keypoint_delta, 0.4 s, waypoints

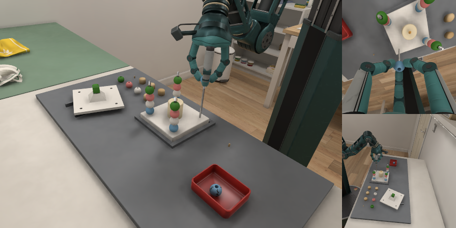R 105 266 573, 0 100 0, 16 0 99, 19, tips 0 -17 152, 16 9 151, -15 9 151. Base. Camera 429, 3 56 83, 100 -5 0

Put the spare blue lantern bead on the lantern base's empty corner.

R500543500502500513497501484t500513494i483491491m516491491 B500500500
